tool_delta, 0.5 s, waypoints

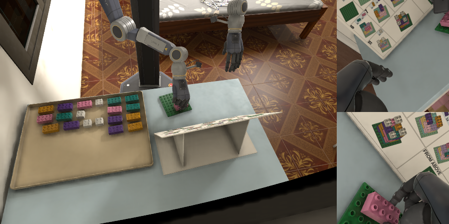R 80 805 569, -20 98 -10, 35 -2 -94, 13, tips 13 28 124, 16 67 125, 6 44 63, -10 43 55, -22 42 51. L 311 704 769, 0 100 0, -3 0 100, 96, tips 15 12 123, 21 -106 124, 4 -106 125, -12 -107 122, -28 -104 102. Base. Camera 836, 3 84 55, 100 -4 0

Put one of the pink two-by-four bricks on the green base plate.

R497498500501500500487t505533487i504468487m500500500r500500500l500500500 L500499500500500500500t500500500i500500500m500500500r500500500 B500500500
